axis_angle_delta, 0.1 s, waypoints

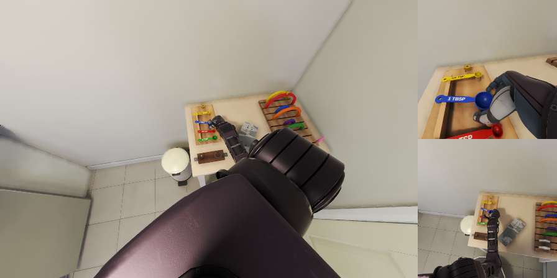R 450 -361 20, 55 27 -79, 41 -91 -2, 32, tips 13 9 105, 13 70 105, 5 37 62, -8 34 55, -18 33 50. Base. Head -40 62. Camera 99 -44 704, 36 -31 -88, -65 -76 0

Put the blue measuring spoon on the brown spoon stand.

position: 0.0 0.0 0.0; rotation: 0.30 0.82 0.48 0.4; gripper: 3.1; thumb: 0.0 0.2 0.0; index: 0.0 -0.2 0.0; middle: 0.0 0.0 0.0; ring: -0.1 0.0 0.0; little: 0.1 0.0 0.0
base: 0.0 0.0 0.0
